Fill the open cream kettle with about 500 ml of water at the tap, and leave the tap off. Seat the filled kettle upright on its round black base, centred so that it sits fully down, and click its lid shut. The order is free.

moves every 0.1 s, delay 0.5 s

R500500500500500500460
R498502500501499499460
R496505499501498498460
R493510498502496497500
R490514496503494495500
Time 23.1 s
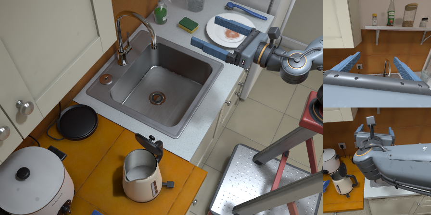C556 R535672437420507559559513579128e687640433

R487519494504492493460
R484525493505490492471
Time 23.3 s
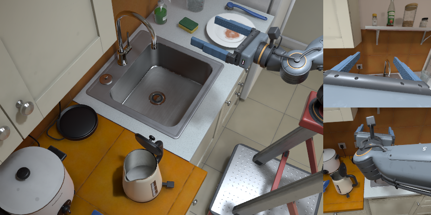C556 R535672437419507559559513580128e687640433

R482529493506488491500
R482529492505488490500
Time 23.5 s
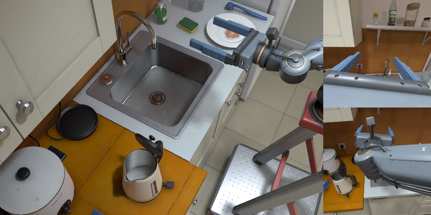C556 R534674437418508557558511581122e687640433

R483529491504488489500
R484530491505488489500
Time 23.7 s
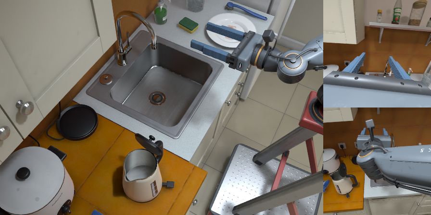C556 R531677436416510553554506584084e686639432

R485530491504488490500
R486530491504488490500
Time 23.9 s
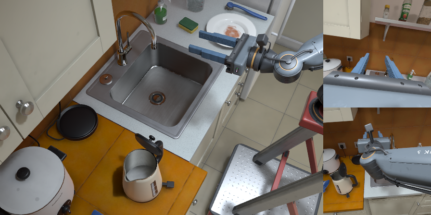C556 R528683434413513547547499588060e685639431

R487530490504488490500
R488530490503488489500
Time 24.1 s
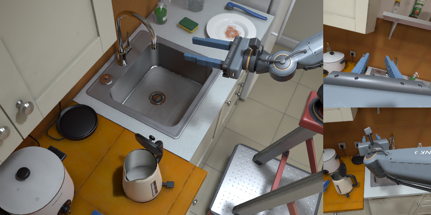C556 R524690432410518540539493592060e683639430

R488530490503487489500
R489530489503487489500
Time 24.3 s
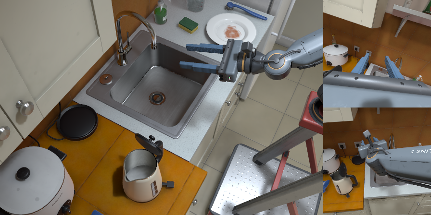C556 R520696431409524532530486594060e681638428

R490531489502487489500
R491531489502487489500
